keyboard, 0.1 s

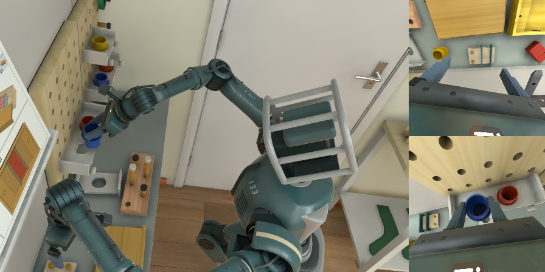R -189 838 768, -70 71 2, 3 0 100, 47. L -168 890 430, 0 100 0, -28 0 -96, 110. Base. Camera 1133, 13 72 68, 98 -18 0

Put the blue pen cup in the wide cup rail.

R> a8 f1 s1 x10
